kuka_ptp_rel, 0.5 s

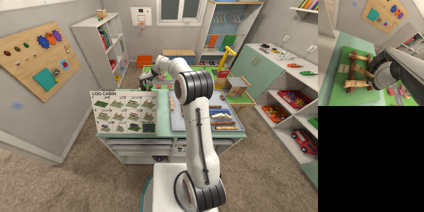R joints -12 35 77 21 57 -84, 723 261 111, 1 -1 -100, 48 88 -1, 17, tips 21 47 176, 34 85 178, 9 85 178, -14 61 80, -31 59 72. Torso joints 427. Base. Head 0 48. Camera 21 157 692, 67 0 -74, 0 -100 0

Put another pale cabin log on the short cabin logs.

PTP_REL {A1 -5.49, A2 10.53, A3 -17.52, A4 -5.38, A5 16.73, A6 -13.12}
GRIP(2.2)
